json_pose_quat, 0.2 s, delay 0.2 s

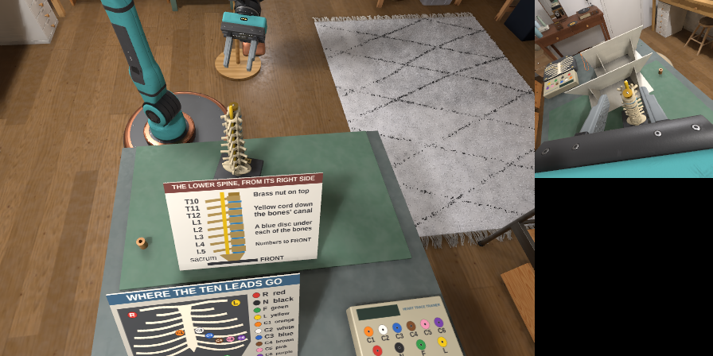R 147 565 440, 77 37 -52, 44 -90 0, 50. Base. Camera 672 1024 989, -45 -29 -84, -60 80 4
{"arm": {"position": [0.147, 0.565, 0.440], "rotation": [0.110, -0.849, -0.196, -0.478], "gripper": 0.050}, "base": [0.000, 0.000, 0.000]}

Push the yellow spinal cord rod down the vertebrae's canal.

{"arm": {"position": [0.143, 0.563, 0.444], "rotation": [0.110, -0.849, -0.196, -0.479]}}
